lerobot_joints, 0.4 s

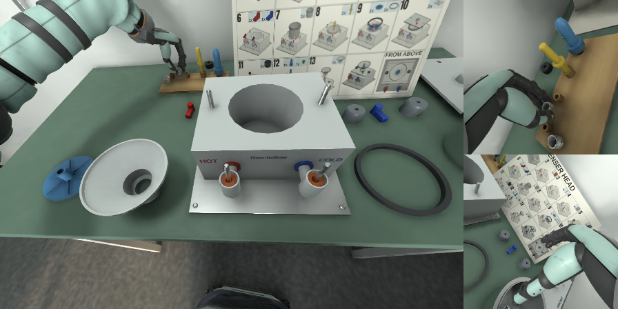R joints 145 103 -76 105 143 -102 46, 532 -309 220, 0 0 -100, 90 43 0, 81, tips 13 -10 103, 18 89 104, 3 90 105. L joints 111 66 -67 65 113 -75 22, 770 257 35, 0 0 -100, -91 41 0, 8, tips 12 -28 104, 20 -49 106, 6 -47 105. Torso joints 36. Base. Camera 318 14 285, 55 14 -83, 14 -99 -7
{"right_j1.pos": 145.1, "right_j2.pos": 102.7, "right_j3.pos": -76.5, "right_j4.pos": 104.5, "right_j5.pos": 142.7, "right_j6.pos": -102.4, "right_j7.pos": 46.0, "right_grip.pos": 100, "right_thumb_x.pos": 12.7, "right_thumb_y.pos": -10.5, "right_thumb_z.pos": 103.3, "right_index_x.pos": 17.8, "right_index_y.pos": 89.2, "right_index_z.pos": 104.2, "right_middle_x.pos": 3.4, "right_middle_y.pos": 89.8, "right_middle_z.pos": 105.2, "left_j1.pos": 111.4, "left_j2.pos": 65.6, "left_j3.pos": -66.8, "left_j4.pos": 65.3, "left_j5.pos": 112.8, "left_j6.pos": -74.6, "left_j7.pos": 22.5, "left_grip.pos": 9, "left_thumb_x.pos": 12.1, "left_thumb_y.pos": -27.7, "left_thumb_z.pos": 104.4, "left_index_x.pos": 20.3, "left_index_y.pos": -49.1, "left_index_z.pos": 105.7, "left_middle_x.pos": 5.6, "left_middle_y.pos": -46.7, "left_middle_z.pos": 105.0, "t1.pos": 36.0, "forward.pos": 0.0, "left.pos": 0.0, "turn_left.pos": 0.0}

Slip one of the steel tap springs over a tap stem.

{"right_j1.pos": 145.1, "right_j2.pos": 102.7, "right_j3.pos": -76.5, "right_j4.pos": 104.5, "right_j5.pos": 142.7, "right_j6.pos": -102.4, "right_j7.pos": 45.9, "right_grip.pos": 100, "right_thumb_x.pos": 12.6, "right_thumb_y.pos": -10.3, "right_thumb_z.pos": 103.3, "right_index_x.pos": 17.8, "right_index_y.pos": 89.0, "right_index_z.pos": 104.3, "right_middle_x.pos": 3.4, "right_middle_y.pos": 89.6, "right_middle_z.pos": 105.3, "left_j1.pos": 115.3, "left_j2.pos": 67.6, "left_j3.pos": -62.8, "left_j4.pos": 67.9, "left_j5.pos": 122.5, "left_j6.pos": -84.3, "left_j7.pos": 17.4, "left_grip.pos": 0, "left_thumb_x.pos": 14.0, "left_thumb_y.pos": -37.3, "left_thumb_z.pos": 101.9, "left_index_x.pos": 19.1, "left_index_y.pos": -43.9, "left_index_z.pos": 104.0, "left_middle_x.pos": 5.5, "left_middle_y.pos": -44.1, "left_middle_z.pos": 103.9, "t1.pos": 36.0, "forward.pos": 0.0, "left.pos": 0.2, "turn_left.pos": 0.0}
